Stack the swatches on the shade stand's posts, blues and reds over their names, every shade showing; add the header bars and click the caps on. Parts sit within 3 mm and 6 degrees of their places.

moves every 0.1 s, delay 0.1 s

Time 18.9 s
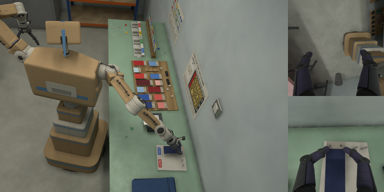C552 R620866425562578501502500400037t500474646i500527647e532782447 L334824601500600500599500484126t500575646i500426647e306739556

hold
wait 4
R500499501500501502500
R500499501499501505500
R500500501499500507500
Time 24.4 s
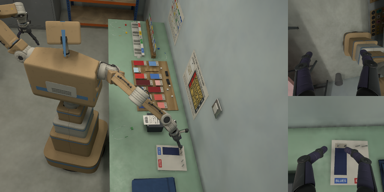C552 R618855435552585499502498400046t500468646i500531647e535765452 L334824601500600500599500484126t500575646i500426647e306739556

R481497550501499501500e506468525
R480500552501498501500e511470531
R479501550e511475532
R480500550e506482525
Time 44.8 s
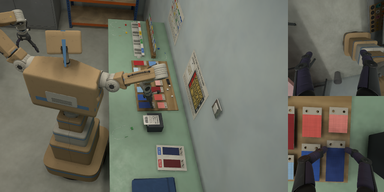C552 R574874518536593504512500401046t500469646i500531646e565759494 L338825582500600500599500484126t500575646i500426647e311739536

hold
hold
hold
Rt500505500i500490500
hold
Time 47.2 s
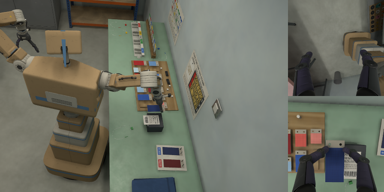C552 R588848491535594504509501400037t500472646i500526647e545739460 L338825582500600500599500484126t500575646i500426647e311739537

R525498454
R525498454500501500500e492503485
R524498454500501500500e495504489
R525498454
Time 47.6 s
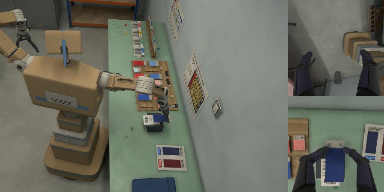C552 R598848471535594503507500400037t500472646i500526647e540741451 L338825582500600500599500484126t500575646i500426647e311739537

R525498453500501499500
R525499454499502499500
R524499455
R525500454
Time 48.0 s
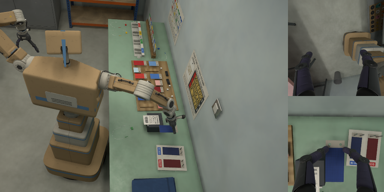C552 R608848450536593502506500400037t500472646i500526647e539745446 L338825582500600500599500484126t500575646i500426647e311739537

R524503455500501500500
R522511458500502500500
R519523465
R514530475499501499500
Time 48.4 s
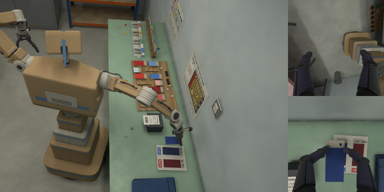C552 R617852431535594502504501400037t500472646i500526647e544754443 L338825582500600500599500484126t500575646i500426647e311739537

R508531486
R502526494499501499500
R500518498
R499509499500501499500
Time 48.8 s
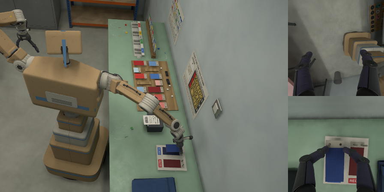C552 R620865425536593501504500400037t500472646i500526647e549767441 L338824582500600500599500484126t500575646i500426647e311739537

hold
R499499500
hold
hold
hold
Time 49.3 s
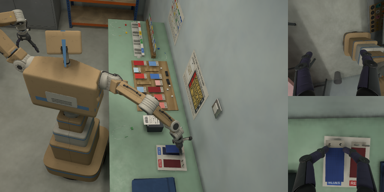C552 R620867425536593501503500400037t500472646i500526647e550769441 L338824582500600500599500484126t500575646i500426647e311739537

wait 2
R499499499500501500500
R499499498500502500500
R499499498500502500500
R499500498
R499502499
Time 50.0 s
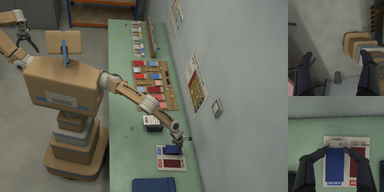C552 R620867425536593500501500400037t500472646i500526647e550769441 L338824582500600500599500484126t500575646i500426647e311739537

R499503500
R499503500
R499504500
R499504500
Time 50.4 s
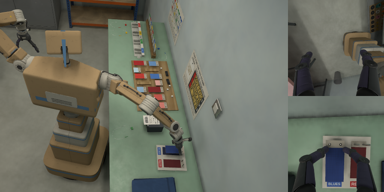C552 R620869425536593500501500400037t500472646i500526647e550770441 L338824582500600500599500484126t500575646i500426647e311739537

R499504500
R500504500
R500504500
R499504499
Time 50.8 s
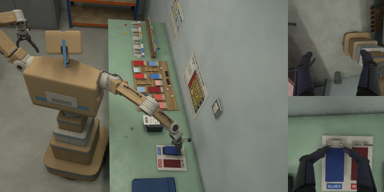C552 R620871425536593500501500400037t500472646i500526647e551772441 L338824582500600500599500484126t500575646i500426647e311739537

R499504499
R499504500
R499504500
R499504499
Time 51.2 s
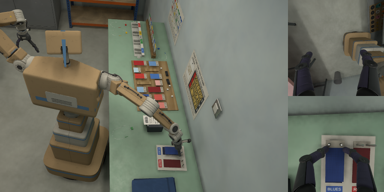C552 R620874425536593500501500400037t500472646i500526647e551774440 L338824582500600500599500484126t500575646i500426647e311739537

R499504499
R499503500
R499501500
hold
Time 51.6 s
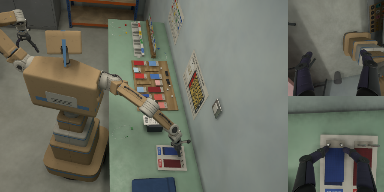C552 R620876425536593500501500400037t500472646i500526647e551776440 L338824582500600500599500484126t500575646i500426647e311739537

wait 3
Rt500527489i500461481
Rt500518494i500474490
Rt500504499i500494498
Rt500497500i500504500
Rt500496500i500505500
Rt500496500i500506500
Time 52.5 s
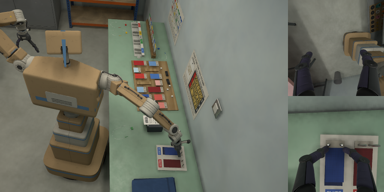C552 R620876425536593500501500400038t500472646i500527647e551776440 L338824582500600500599500484126t500575646i500426647e311739537

Ri500503500
hold
hold
Re503497505
Rt500501500e507495510
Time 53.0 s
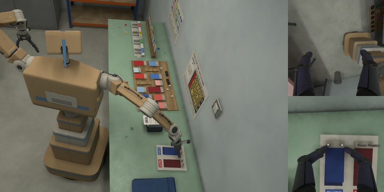C552 R620876425536593500501500400046t500468646i500531647e551776440 L338824582500600500599500484126t500575646i500426647e311739537

Re509495513
Re509496514
R499492500
R499483500
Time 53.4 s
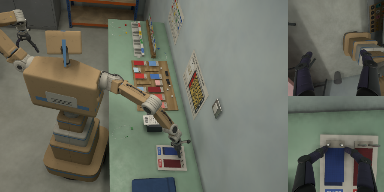C552 R620876425536593500501500400045t500469646i500531647e555774446 L338825582500600500599500484126t500575646i500426647e311739537

R498475503
R496470510500500499500
R492474526500499499500
R489485542500499499500
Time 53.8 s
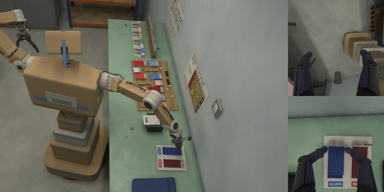C552 R620867427537593500500500400045t500469646i500531647e554765448 L338824582500600500599500484126t500575646i500426647e311739537

R487493550501499498500
R486497553501498498500
R486498552
R486499551501499499500
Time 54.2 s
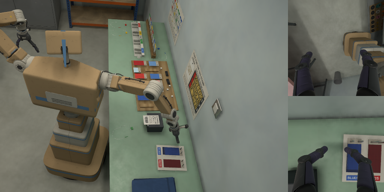C552 R616863447539592500502499400045t500469646i500531647e554754456 L338825582500600500599500484126t500575646i500426647e311739537

R485499552501499499500
R486499551501498499500
R486499551501498498500e504498513
R486499552e506501513
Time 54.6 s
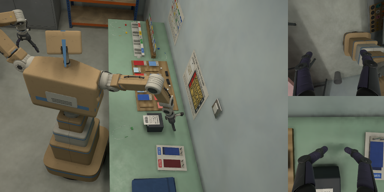C552 R611863470541591501504500400045t500469646i500531647e555750464 L338825582500600500599500484126t500575646i500426647e311739537

R486499551500499499500
R486499552500499498500
R486499551501499498500
R486499551501498498500
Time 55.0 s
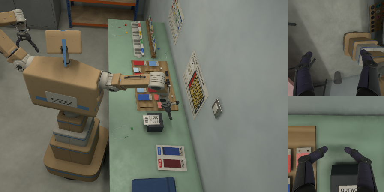C552 R607863493543590502506500400045t500469646i500531647e559751470 L338825582500600500599500484126t500575646i500426647e311739537

R486499552
R486499551500499499500
R486498551500499498500
R486498552500498498500
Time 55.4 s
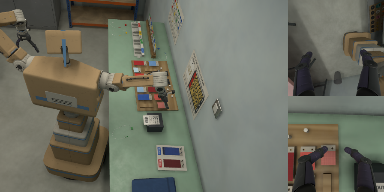C552 R602863516545589503508500400045t500469646i500531647e564758479 L338825582500600500599500484126t500575646i500426647e311739537

R488498547501499498500e510532527
R490498539501500498500e503515533
R490498537e496499541
R488500544501499498500
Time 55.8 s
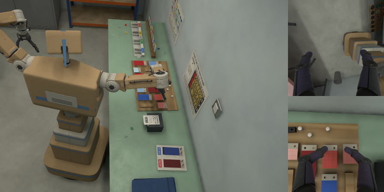C552 R598863537547588503509499400045t500469646i500531647e569770491 L338825582500600500599500484126t500575646i500426647e311739536

R486506547501498499500
R487513539501498499500
R491517528
R495515513501498500500
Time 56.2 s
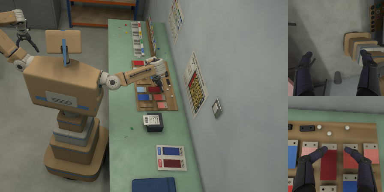C552 R594867556549587504510499400045t500469646i500531647e564767515 L338825583500600500599500483126t500575646i500426647e310739536

R498512504
R499506500
hold
hold
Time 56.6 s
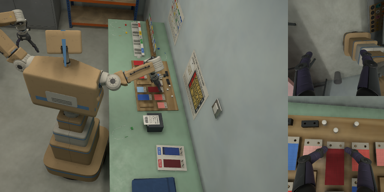C552 R593873559550587505511499401045t500469646i500531647e562770520 L338825582500600500599500484126t500575646i500426647e310739536

hold
hold
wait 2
R500502499
R500505500
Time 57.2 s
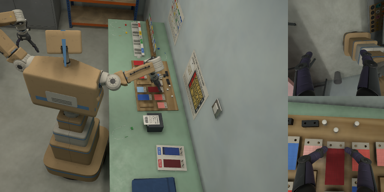C552 R593873559549587506512500401045t500469646i500531647e562770520 L338825582500600500599500484126t500575646i500426647e310739536

R499505500
R499503499
hold
hold
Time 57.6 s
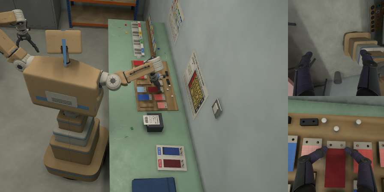C552 R593875560549587506512500401045t500469646i500531647e562772521 L338825583500600500599500484126t500575646i500426647e310739536

hold
Rt500505500i500495500
hold
Rt500505500i500495500
Rt500505500i500498500
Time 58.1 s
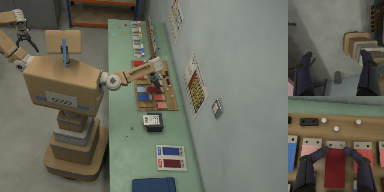C552 R593875560549587506512500401038t500473646i500527647e562772521 L338825582500600500599500484126t500575646i500426647e310739536

Rt500505499i500492498
Rt500515495i500477492
Rt500525489i500463483
Rt500528488i500459481
R500494499
R500486499i500459480
R500476497
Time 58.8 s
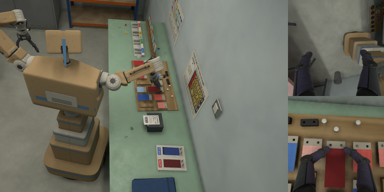C552 R593874560549587506512500401037t500474646i500528647e562771521 L338825583500600500599500484126t500575646i500426647e310739536

R500466495t500527488
R502459490500501499500
R504454482
R507458470
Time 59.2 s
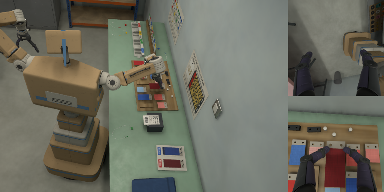C552 R594859557550586506511500401037t500474646i500528647e563764514 L338825583500600500599500484126t500575646i500426647e310739536

R510471458499501500500e509492454
R512484450499502500500e505492453
R513493446e501493452
R512497445e496491453
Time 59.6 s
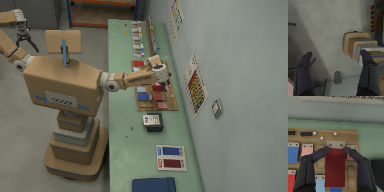C552 R597848539549587506510501401037t500474646i500528647e566759493 L338825582500600500599500484126t500575646i500426647e310739536

R512499445499501499500e490486457
R512499444
R511499444499502500500
R511498446
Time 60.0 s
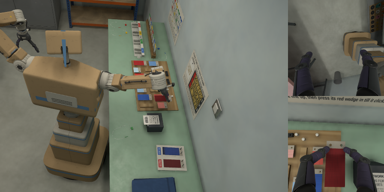C552 R601848515550586505509500400037t500474646i500528647e560754472 L338825582500600500599500484126t500575646i500426647e311740536

R511499445
R511499445500501501500
R512498445
R512498445500501500500
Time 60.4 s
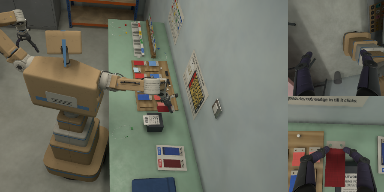C552 R605848491550587504508500400037t500474646i500528647e551748457 L338825582500600500599500484126t500575646i500426647e311739537

R511498447
R511498447499501500500
R511499446499502500500
R512499445
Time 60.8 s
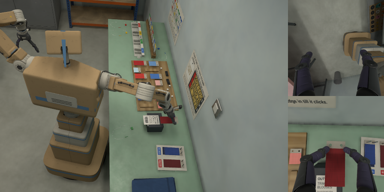C552 R609848468550587503507500400037t500474646i500528647e541748446 L338825582500600500599500484126t500575646i500426647e311739537

R512498445
R511498446500501500500e492504489
R511499447e499502497
R511499447500501499500e505501503
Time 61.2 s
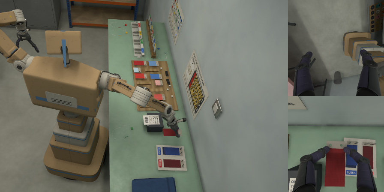C552 R613848444549587503505500400037t500474646i500528647e536750439 L338824582500600500599500484126t500575646i500426647e311739537

R512498446e506506500
R512499447500501500500e505516493
R511502447499502500500e504524488
R510510451
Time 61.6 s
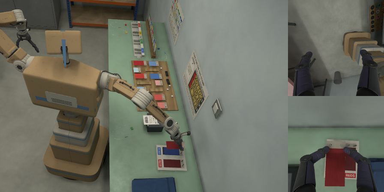C552 R618849421549587502504500400037t500474646i500528647e538754438 L338825582500600500599500484126t500575646i500426647e311739537

R509522456
R507531469500501499500
R504533482
R502527492
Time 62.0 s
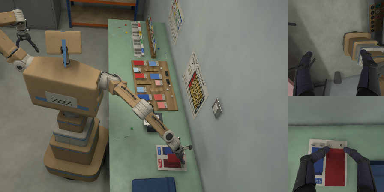C552 R620859404550587502503501400037t500474646i500528647e541770433 L338824582500600500599500484126t500575646i500426647e311739537

R500519498499501500500
R499510500
hold
hold
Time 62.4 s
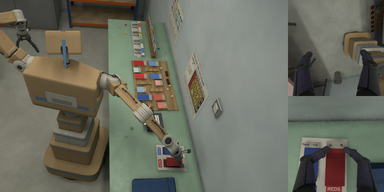C552 R621867403550587501503500400037t500474646i500528647e543779432 L338824582500600500599500484126t500575646i500426647e311739537

hold
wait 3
R499499501
hold
R499498500
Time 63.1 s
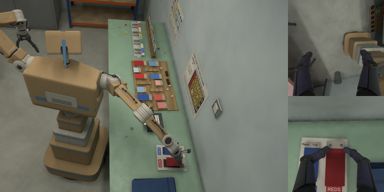C552 R621867403550587501502500400037t500474646i500528647e543779432 L338824582500600500599500484126t500575646i500426647e311739537

hold
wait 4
R500499501499501500500
R500499501497501500500
R499499501496500500500
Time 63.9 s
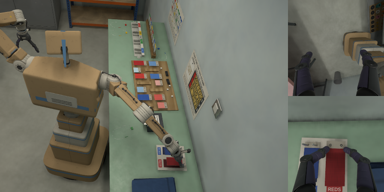C552 R621867404550587500502499400037t500474646i500528647e543778432 L338824582500600500599500484126t500575646i500426647e311739537

R499500501498500500500
R500502500
R499504500
R499504500
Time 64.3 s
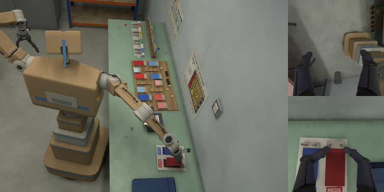C552 R621868404549587497502496400037t500474646i500528647e544778433 L338824582500600500599500484126t500575646i500426647e311739537

R499504500
R499504500
R500504500
R500504500
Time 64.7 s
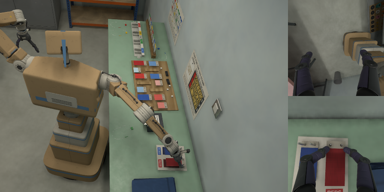C552 R621871404549587497502496400037t500474646i500528647e544780433 L338824582500600500599500484126t500575646i500426647e311739537

R499504500
R499504500
R499504500
R499504500
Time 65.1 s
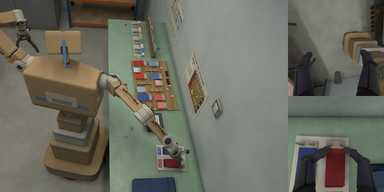C552 R621873404549587497502496400037t500474646i500528647e544782433 L338824582500600500599500484126t500575646i500426647e311739537

R499504500
R499504500
R500504500
R500503500
